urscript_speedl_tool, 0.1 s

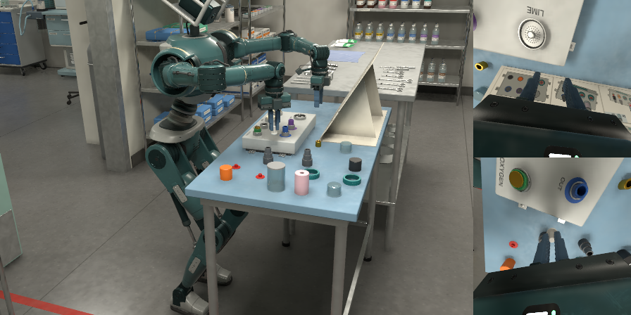R 121 610 1746, 0 100 -1, 97 0 23, 11. L 327 614 2049, 0 100 -1, 38 1 93, 46. Base. Camera 728, -1 38 92, 100 3 0

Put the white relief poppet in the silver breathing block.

speedl(in_tool([0.255, 0.068, -0.022, -0.04, 0.02, -1.50]), a=5) # right
rq_move(237) # right
speedl(in_tool([0.000, 0.000, 0.000, 0.00, 0.00, 0.00]), a=5) # left
rq_move(148) # left
set_base([0.000, 0.000, 0.00])
